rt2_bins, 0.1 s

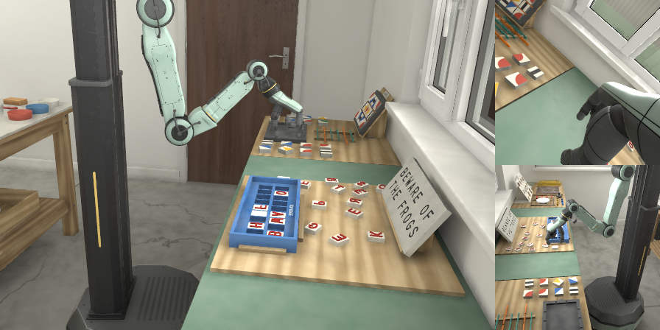R 541 54 152, 0 0 -100, 100 0 0, 40, tips 19 15 148, 19 97 150, 8 52 89, -14 49 79. Base. Camera 294 -1609 614, 6 94 -33, 100 -5 3

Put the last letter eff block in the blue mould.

0 128 128 128 128 128 128 165 128 128 128 128 128 128 128 128 128 128 128 128 129 128 122
